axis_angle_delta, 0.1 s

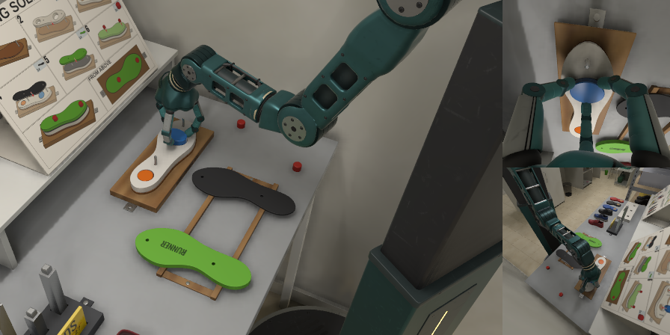R 525 159 57, 0 6 -100, -98 -18 -2, 43, tips 0 -29 152, 25 15 152, -27 16 152. Base. Camera -366 593 934, 57 -43 -71, -54 -84 8

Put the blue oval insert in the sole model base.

position: 0.0 0.0 0.0; gripper: 2.9; thumb: 0.0 0.4 -0.1; index: -0.5 -0.2 -0.1; middle: 0.5 -0.3 -0.1
base: 0.0 0.0 0.0
